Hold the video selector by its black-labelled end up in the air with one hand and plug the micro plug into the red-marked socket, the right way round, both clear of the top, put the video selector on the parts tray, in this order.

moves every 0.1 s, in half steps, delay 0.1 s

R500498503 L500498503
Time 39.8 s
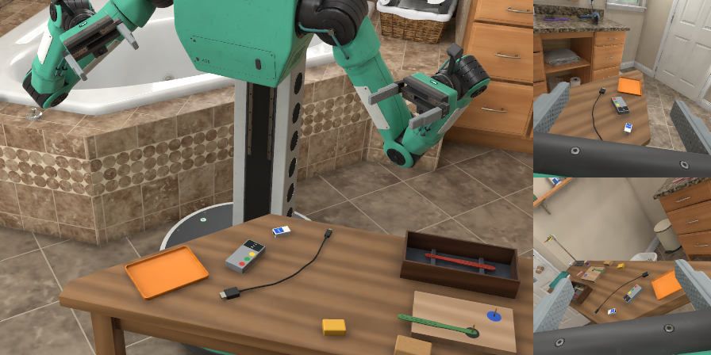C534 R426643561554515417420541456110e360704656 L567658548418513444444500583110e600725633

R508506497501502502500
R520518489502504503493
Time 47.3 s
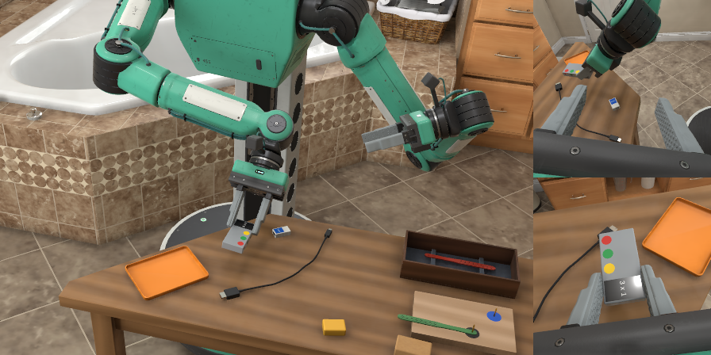C534 R495706509474562426404488524041e424652581 L555676544406535499511532594075e612715616

R476474489497444522500 L472552487478554472491e564406436
R477480490499444521500 L470552485478552472500e555398428
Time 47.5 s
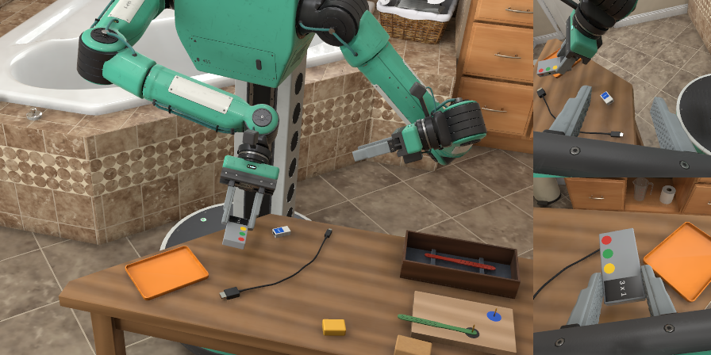C534 R493702508485559421402480504041e416646582 L552682542412545515534537586065e620706611

R479484493499442521500 L470554485478552472490e539400421
R483486495499444521500 L473552486477554475500e521404414
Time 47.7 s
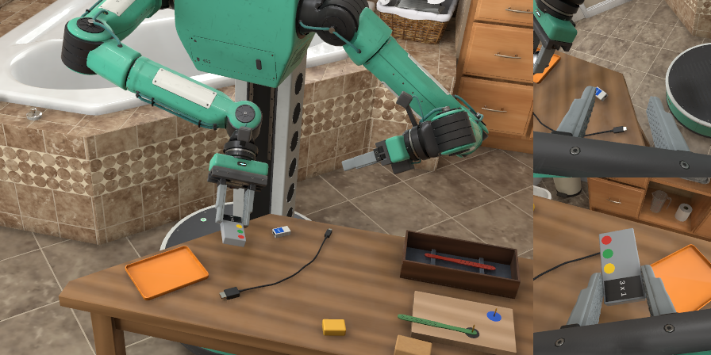C534 R490700507497558419405472484041e409642583 L549688541421556527554539575056e626695603

R486488498496446521500 L476552483476554473491e499424412
R490492500498450520500 L478552482476552473500e475454413
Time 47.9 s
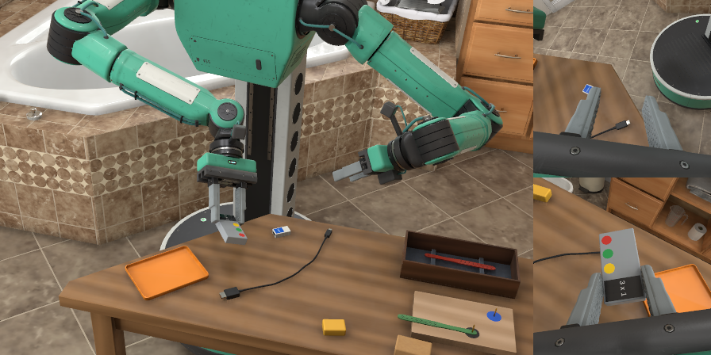C534 R489699506509558419413464465041e402637585 L546694539434565538571538559046e629685594

R493494501500458516500 L478550482476552473500e461470416
R494494499499470511500 L481546482476552473500e456476422
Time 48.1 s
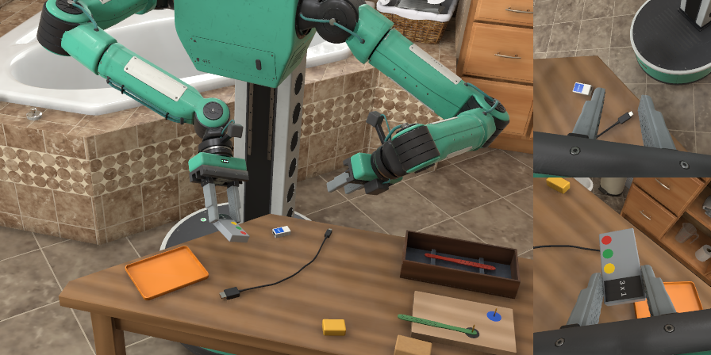C534 R488699505520558421424458450041e398633587 L544700537449574544585535540037e627679585

R494496502499482506500 L484542482478552472500e453480428
R497496502500492503500 L486536486478554472500e455476434
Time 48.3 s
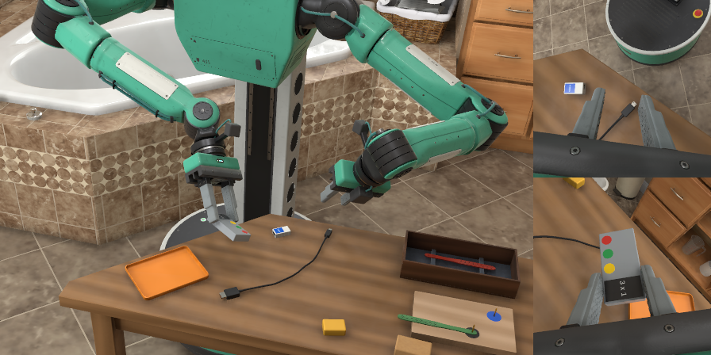C534 R487698505527559424433454441041e396630588 L542705535466582546594528519037e623677577

L490530487476552473500e460472443
L494522489479546476500e466472453
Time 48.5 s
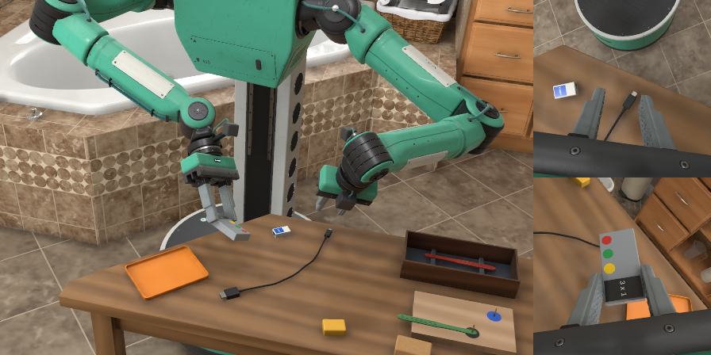C534 R487698505529559425436454439041e396628588 L540709533484588544598519498037e618674570

L495516491484538480500e473476463
L495510494489528486500e482482474
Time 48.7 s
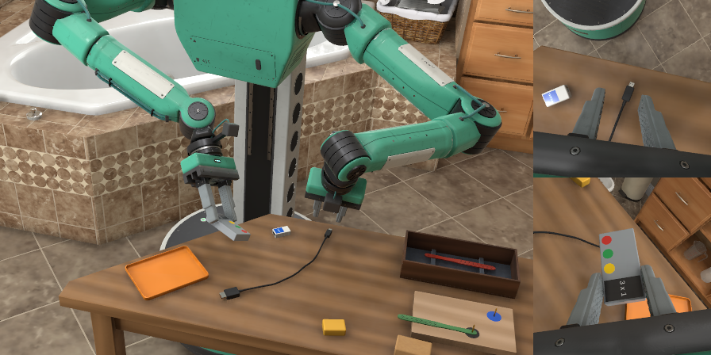C534 R487698505529559425436454439041e396628588 L540712531500592539597509480037e615671565

L498506497491518492500e488490484
hold
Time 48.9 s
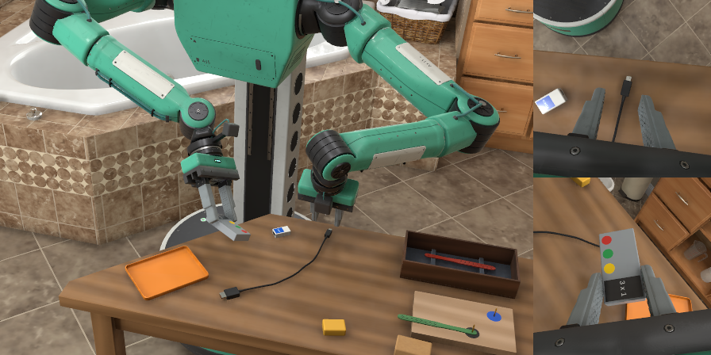C534 R487698505528559425436454439041e396628588 L540713530509594534595502468037e613668562

L500498503499502498500
hold
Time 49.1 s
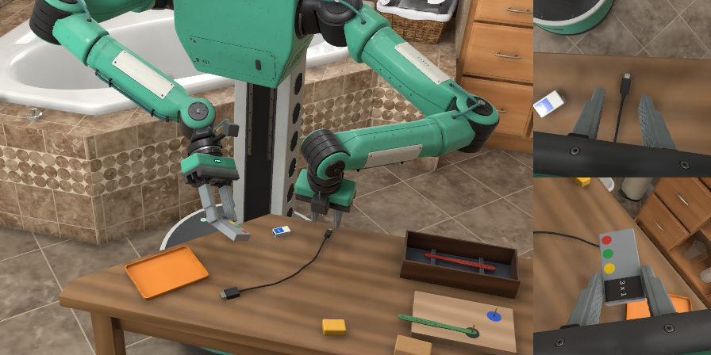C534 R487698505528559425436454439041e396628588 L540714530512594532594500465037e612668561

hold
hold
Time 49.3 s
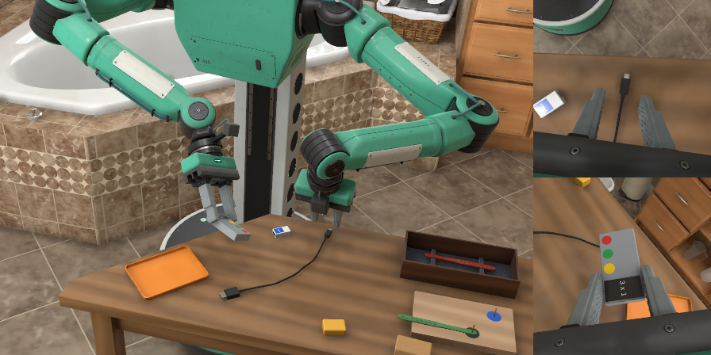C534 R487698505528559425436454439041e396628588 L540714530512594532594500465037e612668561

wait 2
L499496506
hold
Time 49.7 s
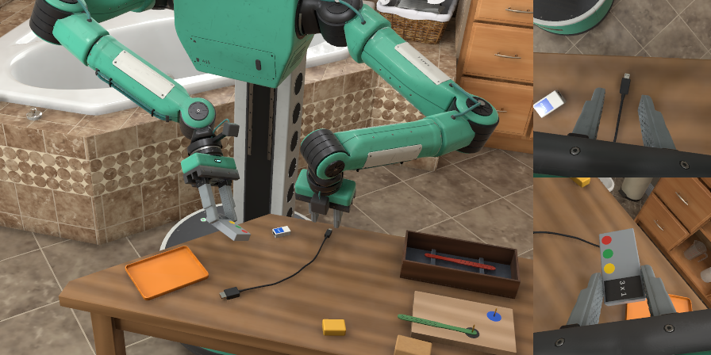C534 R487698505528559425436454439041e396628588 L540714530512594532594500465037e612668561

hold
hold
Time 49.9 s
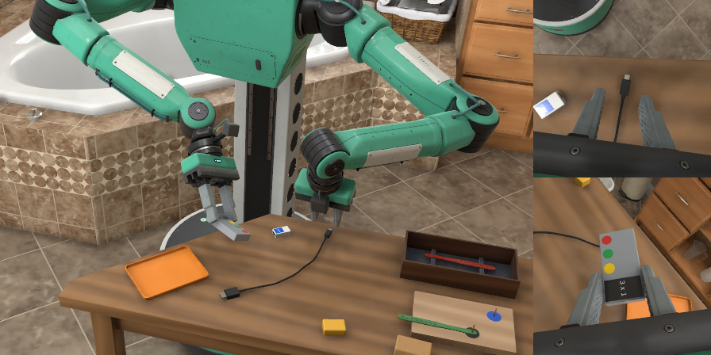C534 R487698505528559425436454439041e396628588 L540714530512594532594500465037e612668561

L502510506e502492499
L506522508500502500494e508484501
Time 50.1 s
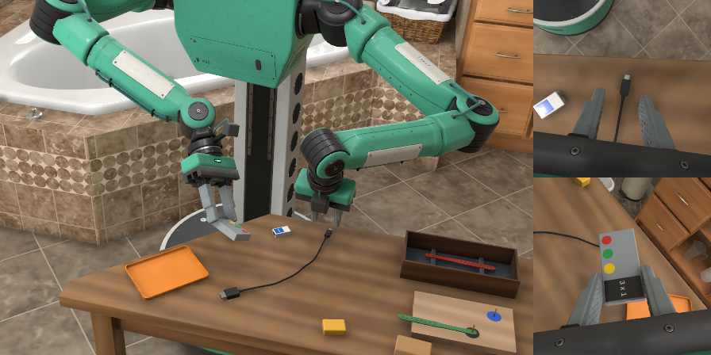C534 R487698505528559425436454439041e396628588 L540714530512594532594500465037e612668561

L507528509e508492504
L506530508501502502491
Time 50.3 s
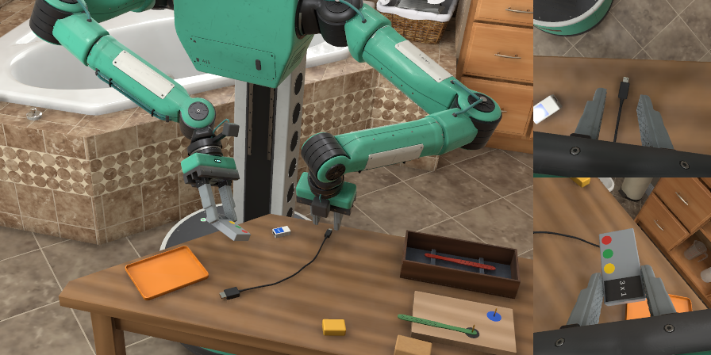C534 R487698505528559425436454439041e396628588 L541717531513594532593500464031e613666561

L503528508
L501520504498502501500
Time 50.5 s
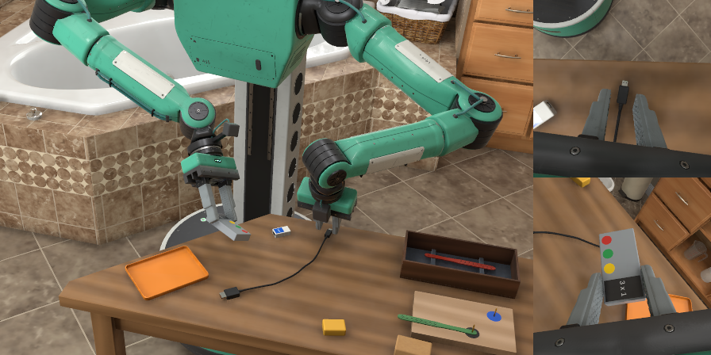C534 R487698505528559425436454439041e396628588 L541720531512594533593500463025e614666562

L500514503
L500508503
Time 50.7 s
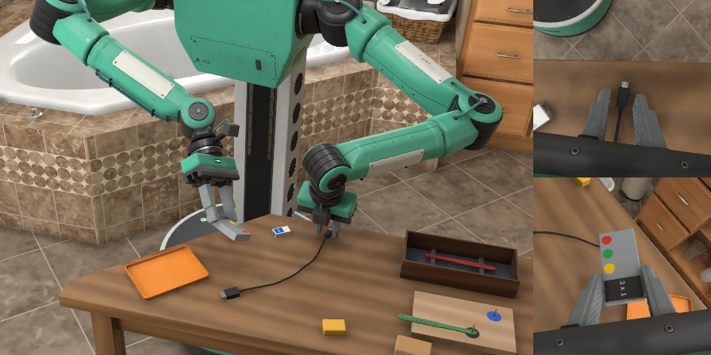C534 R487698505528559425436454439041e396628588 L541723532512594532593500463025e614667563

hold
hold
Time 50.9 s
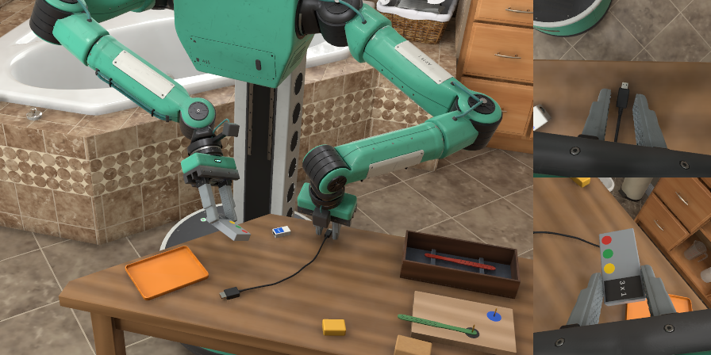C534 R487698505528559425436454439041e396628588 L541724532512594532593501463025e614667563

L500496503500500500475
hold
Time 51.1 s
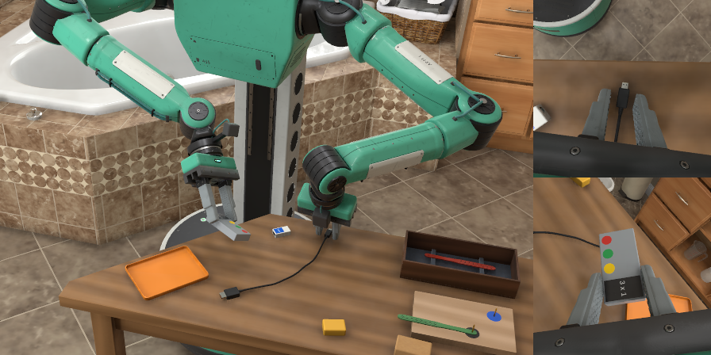C534 R487698505528559425436454439041e396628588 L541724532512594532593501463025e614667563

hold
hold
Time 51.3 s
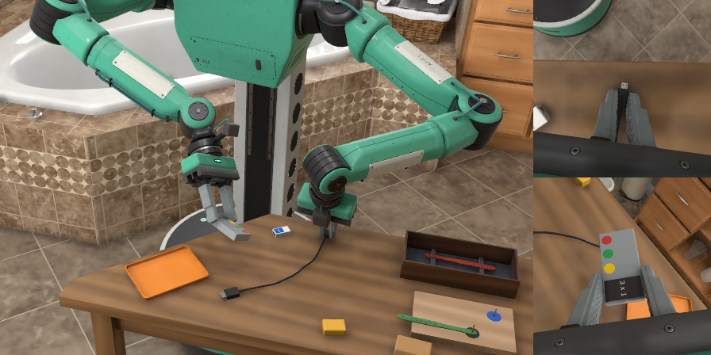C534 R487698505528559425436454439041e396628588 L541723532512594532593501463010e614667563

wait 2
L496492501
L493484498500498500500
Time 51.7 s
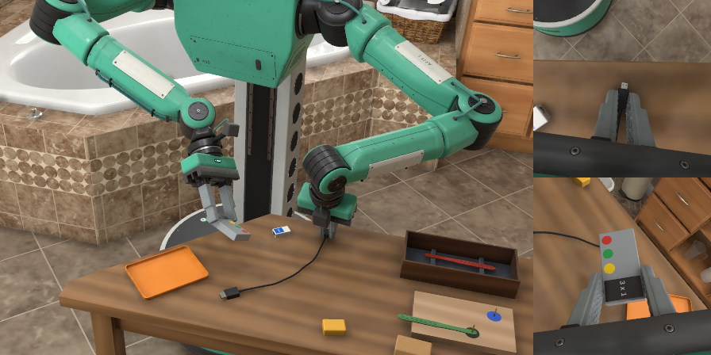C534 R487698505528559425436454439041e396628588 L541723532512594532593501463010e614667563

L485474494500494500500
L477466490501490502500
